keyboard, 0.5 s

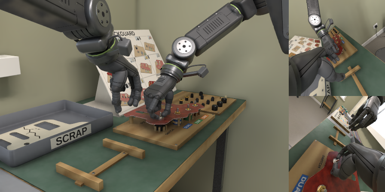R 42 243 655, -4 100 -4, -71 -5 -70, 5, tips 15 27 90, 15 53 91, 5 37 56, -8 33 51, -18 33 46. L -38 164 531, 0 100 0, -52 0 -85, 40, tips 13 -13 104, 20 -66 105, 6 -65 105, -8 -34 56, -18 -33 50. Base. Camera 273, 0 26 96, 100 -1 0

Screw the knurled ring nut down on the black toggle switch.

R> d1 r2 s3 q25 z5 thumb -1 -9 3 index -1 9 2 middle 0 0 2 ring 0 0 1 L> x1
